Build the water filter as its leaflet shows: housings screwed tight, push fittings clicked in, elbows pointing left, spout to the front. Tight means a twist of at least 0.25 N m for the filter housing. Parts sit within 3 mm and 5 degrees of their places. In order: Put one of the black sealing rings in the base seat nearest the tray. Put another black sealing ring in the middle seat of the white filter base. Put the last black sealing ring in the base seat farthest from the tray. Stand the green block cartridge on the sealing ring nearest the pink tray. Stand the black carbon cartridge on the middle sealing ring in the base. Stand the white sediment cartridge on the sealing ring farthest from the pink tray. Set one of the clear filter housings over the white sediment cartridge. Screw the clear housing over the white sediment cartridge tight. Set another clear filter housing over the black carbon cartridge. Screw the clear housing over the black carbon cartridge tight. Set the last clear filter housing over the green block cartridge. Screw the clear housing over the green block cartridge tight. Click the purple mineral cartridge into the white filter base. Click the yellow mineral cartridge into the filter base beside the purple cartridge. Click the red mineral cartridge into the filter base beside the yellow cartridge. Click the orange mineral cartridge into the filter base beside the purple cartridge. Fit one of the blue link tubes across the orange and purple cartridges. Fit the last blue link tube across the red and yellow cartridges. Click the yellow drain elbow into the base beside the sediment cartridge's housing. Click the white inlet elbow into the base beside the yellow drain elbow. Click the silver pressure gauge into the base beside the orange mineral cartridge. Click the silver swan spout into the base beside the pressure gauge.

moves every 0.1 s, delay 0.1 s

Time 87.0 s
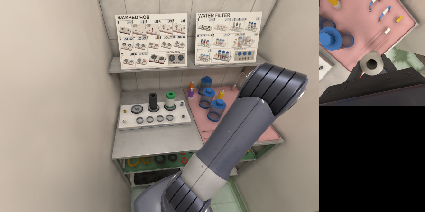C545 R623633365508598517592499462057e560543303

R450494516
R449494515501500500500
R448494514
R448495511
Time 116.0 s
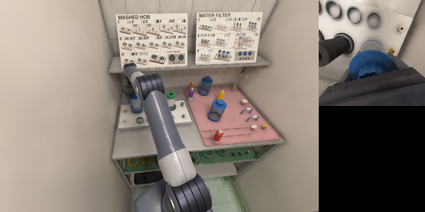C545 R461650415500600501419500442092e493570339

R502499499500500500500
hold
R501499499500499500514
R501499499500493500512
R501499499500484500500
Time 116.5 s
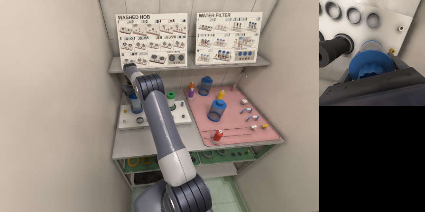C545 R461650415500600501421500439102e493570339

R501499500500468500500
R501499500500454500500
R501500499500447500500
R501499499500446500500
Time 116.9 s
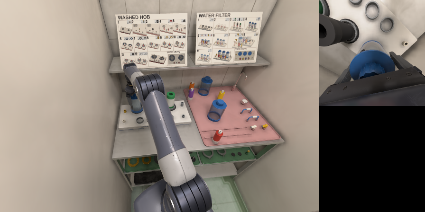C545 R461650415500600501471500404104e493570339

R501499499500446500500
R501499499500446500500
R500499499500447500500
R500499499500446500500
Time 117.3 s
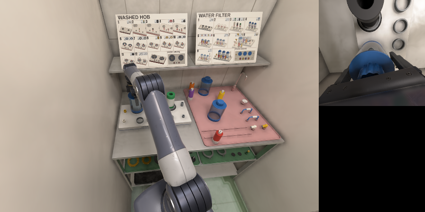C545 R461650415500600501551501414104e493569339

R501499500500447500500
R501499500500447500500
R501500499500446500500
R501500499499446500500
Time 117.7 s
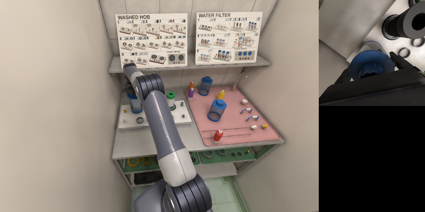C545 R461650415500600501598501478104e493569339

R501499499499447500500
R501499499500446500500
R500499499500446500500
R500499499500446500500
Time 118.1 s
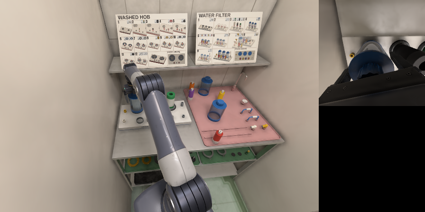C545 R461650415500600501588500547104e493569339

R501500500500446500500
R501499500500446500500
R501499499500446500500
R501499499500447500500
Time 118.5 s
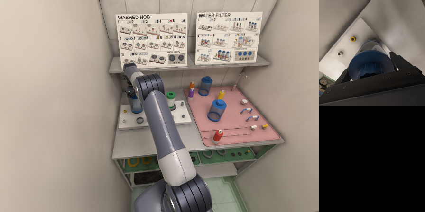C545 R461651415500600500515500599104e493570339

R501499499500446500500
R501499499500446500500
R500499499500447500500
R500499500500447500500
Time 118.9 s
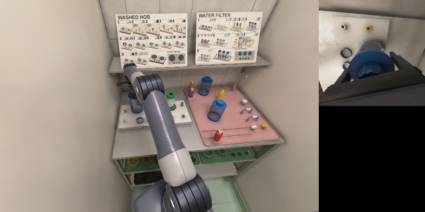C545 R461650415500600501447499585104e493570339

R501500500500446500500
R501499499500446500500
R501499499500446500500
R501499499500450501500
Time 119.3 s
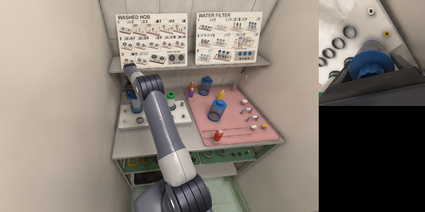C545 R461650415500600501402500518104e493570339

R501499499500469501500
hold
hold
hold
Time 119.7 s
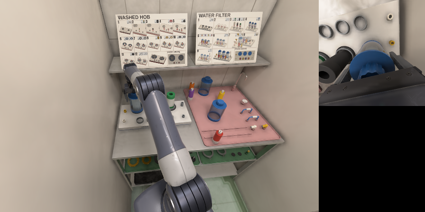C545 R461650415499600501402499481104e493569339

hold
R501500500500507500482
R501500500500516500500
R501499499500531500500
R501499499500546500500
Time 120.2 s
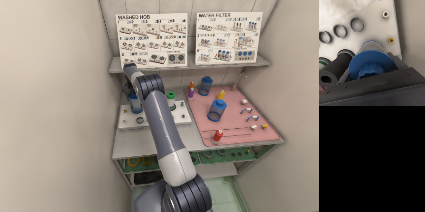C545 R461651415499600501400499499092e493570339

R501499499500552500500
R501499499500554500492
R501499499500554500500
R501499499500554500500
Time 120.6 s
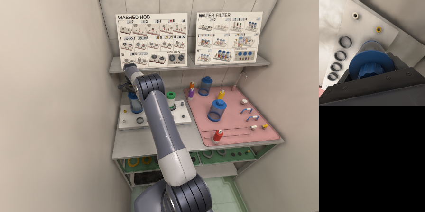C545 R461651415499600501429499570092e493570339

R501499499500554500500
R501499500500554500500
R501499500500554500500
R501499500500553500500
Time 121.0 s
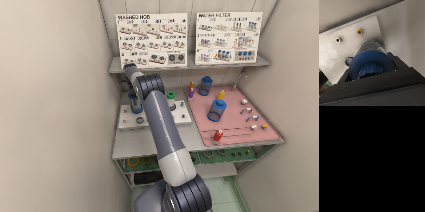C545 R461651415499600501513499599092e493569339

R501499500500554500500
R501499500500554500500
R501499500500554500500
R501499500500554500500
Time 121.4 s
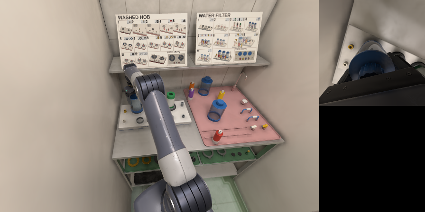C545 R461651415500600501581500558092e493570339

R501499500500554500500
R501499500500553500500
R501499500500553500500
R501499500500554500500
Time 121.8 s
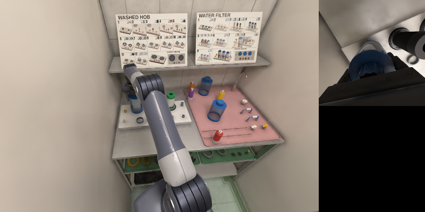C545 R461651415500600501598500481092e493570339

R501499500500554500500
R501499500500553500500
R501499500500554500500
R501499500500554500500
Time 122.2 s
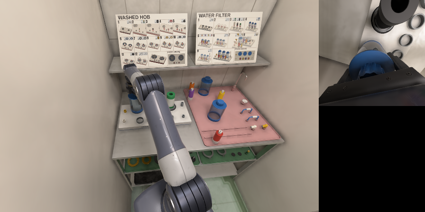C545 R460651415500600501553501415092e493570339

R502499500500554500500
R502499500500554500500
R502499500500554500500
R502499500500554500500
